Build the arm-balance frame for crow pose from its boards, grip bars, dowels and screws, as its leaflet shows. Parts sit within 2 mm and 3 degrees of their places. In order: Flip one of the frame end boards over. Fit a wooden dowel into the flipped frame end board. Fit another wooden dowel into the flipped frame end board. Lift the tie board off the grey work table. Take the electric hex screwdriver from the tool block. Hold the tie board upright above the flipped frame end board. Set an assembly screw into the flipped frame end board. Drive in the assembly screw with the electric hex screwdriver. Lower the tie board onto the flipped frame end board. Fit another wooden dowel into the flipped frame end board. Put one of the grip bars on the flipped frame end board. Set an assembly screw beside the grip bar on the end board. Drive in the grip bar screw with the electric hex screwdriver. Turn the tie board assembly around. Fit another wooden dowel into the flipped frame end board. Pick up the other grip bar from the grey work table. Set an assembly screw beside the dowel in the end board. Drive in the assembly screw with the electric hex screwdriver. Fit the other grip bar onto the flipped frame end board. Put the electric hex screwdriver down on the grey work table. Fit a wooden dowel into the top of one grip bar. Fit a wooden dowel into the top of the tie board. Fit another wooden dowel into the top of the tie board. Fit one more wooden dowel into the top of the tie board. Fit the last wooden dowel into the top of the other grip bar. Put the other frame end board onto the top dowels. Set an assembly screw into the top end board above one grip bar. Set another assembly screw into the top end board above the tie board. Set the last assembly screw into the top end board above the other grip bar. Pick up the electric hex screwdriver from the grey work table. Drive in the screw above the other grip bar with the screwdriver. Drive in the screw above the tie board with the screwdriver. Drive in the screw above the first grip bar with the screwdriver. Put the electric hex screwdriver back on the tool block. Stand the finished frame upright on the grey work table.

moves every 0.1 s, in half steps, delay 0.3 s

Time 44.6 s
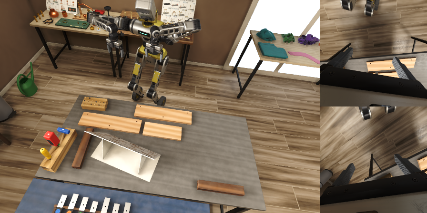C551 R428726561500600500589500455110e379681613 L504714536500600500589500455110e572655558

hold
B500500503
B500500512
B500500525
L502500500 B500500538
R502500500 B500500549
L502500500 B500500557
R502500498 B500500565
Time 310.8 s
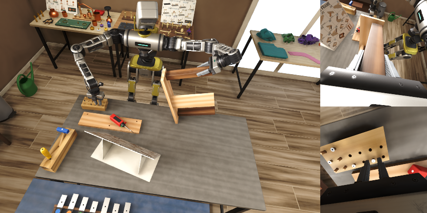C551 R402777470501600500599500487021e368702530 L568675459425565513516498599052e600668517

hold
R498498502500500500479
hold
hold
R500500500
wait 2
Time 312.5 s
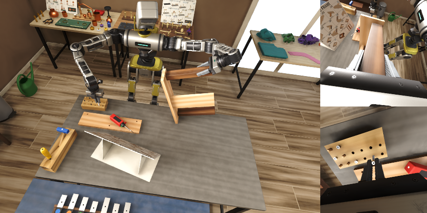C551 R402769470501600500599499487009e367700531 L568675459425565513516499599052e600668517

R550460502498502474500
R560464503495502468500
R566466502495500464500
R570466502495500462500
R570466502495500462500
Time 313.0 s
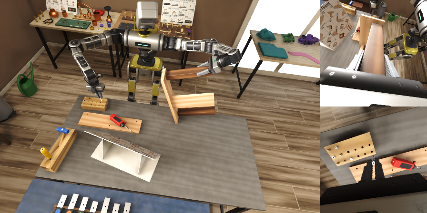C551 R410755470515599498598485486009e365695533 L568675459425565513516499599052e600668517

R568464502495500464500e497504506
R566464502495500464500e497504506
R568462502495502462500e498508504
R569462504495502462500
R567462504495500464500
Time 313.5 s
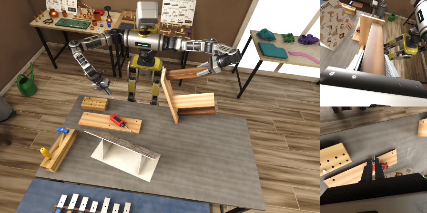C551 R429746470547588493587452488009e364697535 L568675459425565513516499599052e600668517

R566462502493500464500
R566462502495500462500
R564462502495502462500
R565460504495502464500
R565460504495500464500
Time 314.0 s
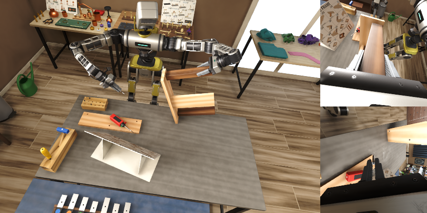C551 R448735471574567488566425491009e364701535 L568675459425565513516499599052e600668517

R564460502495500462500
R564460502493500462500e515530489
R563460505493500464500
R563458505495500464500
R561458505495500464500
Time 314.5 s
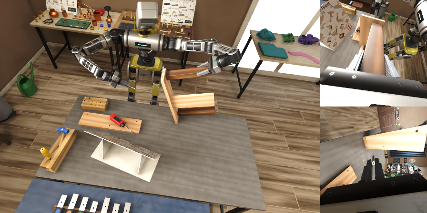C551 R466725471592537485536407494009e367708533 L568675459425565513516499599052e600668517

R561458505495500464500
R561460505495500462500
R558460503495500462500
R558458503495502464500
R559458505495500464500
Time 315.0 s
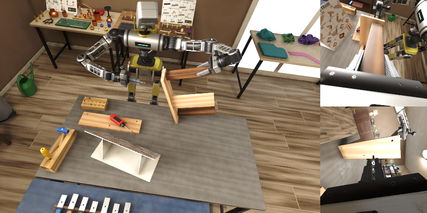C551 R483713472599504485504400500009e374720529 L568675459425565513516499599052e600668517

R559460505495500464500
R556464501498500472500
R558468497499500484500
R544478496499500492500
R520490498
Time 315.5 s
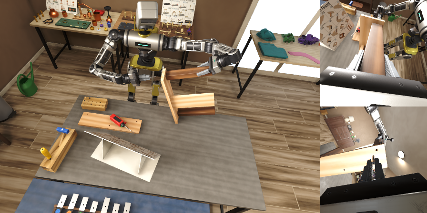C551 R500702473594470485470405504009e393739526 L568675459425565513516499599052e600668517

R504500502
hold
hold
hold
R508496497498500500500
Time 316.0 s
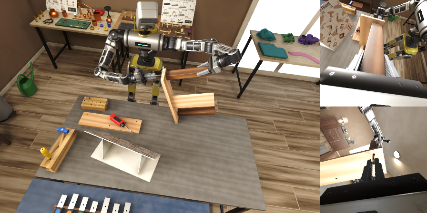C551 R507699472593465485465406504009e403742522 L568675459425565513516499599052e600668517

R518492494
R520490496498500502500
R518492496
R516492499
R518494498
R518494498
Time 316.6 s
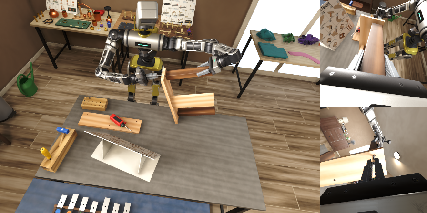C551 R510698471593466486466406505009e405741520 L568675459425565513516499599052e600668517

R516494499
R510494499
hold
hold
hold
